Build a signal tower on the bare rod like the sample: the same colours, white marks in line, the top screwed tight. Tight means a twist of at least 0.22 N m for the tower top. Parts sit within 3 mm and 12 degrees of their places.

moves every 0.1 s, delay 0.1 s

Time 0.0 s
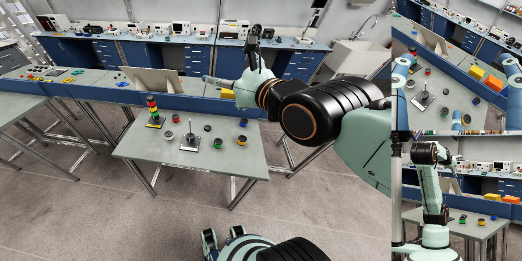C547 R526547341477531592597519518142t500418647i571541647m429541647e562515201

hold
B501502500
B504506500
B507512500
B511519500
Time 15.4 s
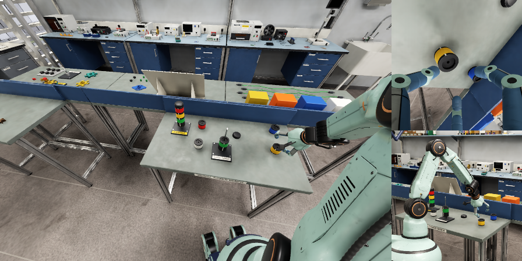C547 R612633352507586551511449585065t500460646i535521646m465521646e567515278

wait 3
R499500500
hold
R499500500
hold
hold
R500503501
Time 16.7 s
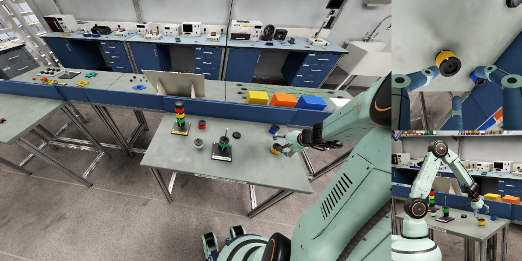C547 R611640353507586550511449585065t500460646i535521646m465521646e570518282

R501527504
R501522503
R500515502
R500508501t500504499i496497499m505497499
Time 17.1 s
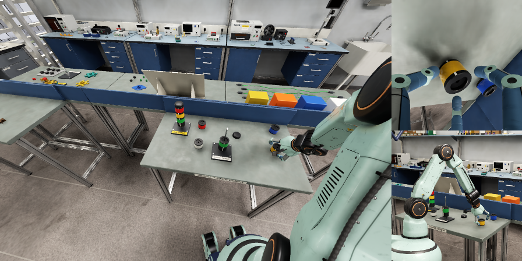C547 R611649354507586550511449585065t500460646i535521646m465521646e574523289

R500505501t500503500i498498500m502498500
Rt500504499i495497499m505497499
R500500500t500499501i501500501m500500501
Rt500499501i501500501
Rt500511501i491495501m509495501
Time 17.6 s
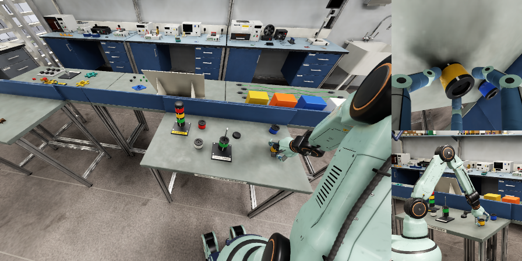C547 R611651354507586550511449585059t500462646i532519646m468518646e575524290

Rt500512500
Rt500503499i497498499m504498499
Rt500503497i493496496m508496496
Rt500507496i487493494m513493494
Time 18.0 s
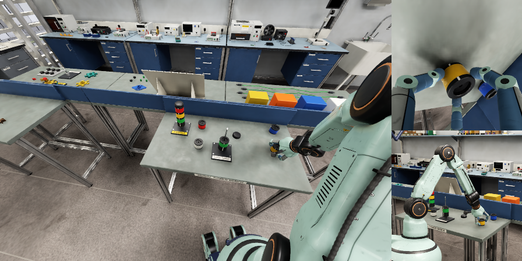C547 R611650354507586550511449585050t500468647i530517647m471516647e575524290

Rt500509497i486493495m514492495
Rm512494496
hold
Ri488496497m512495496
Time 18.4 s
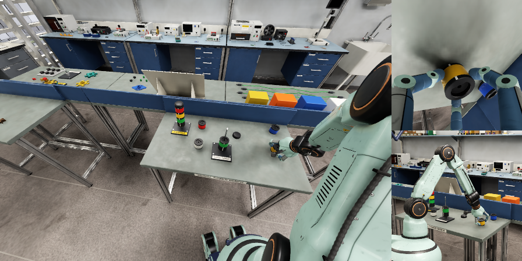C547 R611651354507586550511449585045t500469646i527514645m473515646e575524290

hold
hold
R500493500
R499484500
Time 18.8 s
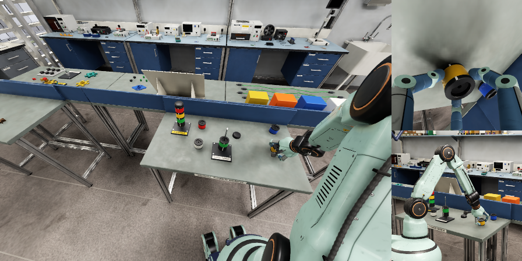C547 R611650354507586550511449585045t500470646i527515646m473515646e574523289

R492469500500498500500
R483455500499495500500
R468447501498491500500
R456445501497488500500
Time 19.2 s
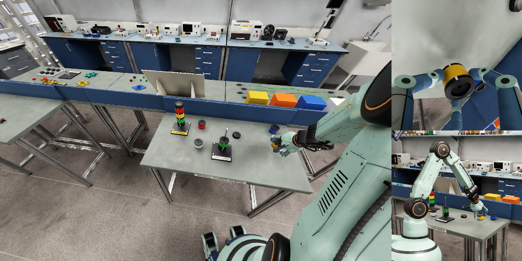C547 R606635354504586550507449586045t500470646i527515646m473515646e564515278

R449445501497486501500
R446444502497485501500
R446446502496484500500
R445448502496484500500
